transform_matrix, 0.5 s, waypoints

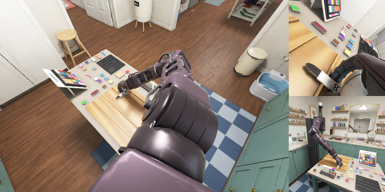R 421 -451 15, 4 4 -100, 96 -28 3, 26, tips 13 20 105, 20 58 106, 5 59 105, -8 34 55, -18 33 50. Base. Head -64 56. Camera 82 -67 706, 24 -50 -83, -90 -44 0
matrix: 0.283 0.958 0.038 0.421 0.958 -0.284 0.037 -0.451 0.046 0.026 -0.999 0.015; gripper: 0.026; thumb: 0.013 0.020 0.105; index: 0.020 0.058 0.106; middle: 0.005 0.059 0.105; ring: -0.008 0.034 0.055; little: -0.018 0.033 0.050
base: 0.000 0.000 0.000
head: -1.121 0.976

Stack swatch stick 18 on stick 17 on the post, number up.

matrix: 0.283 0.958 0.037 0.420 0.958 -0.285 0.036 -0.452 0.045 0.026 -0.999 0.015; gripper: 0.001; thumb: 0.013 0.029 0.105; index: 0.020 0.050 0.106; middle: 0.005 0.052 0.105; little: -0.018 0.033 0.049
head: -1.119 0.976
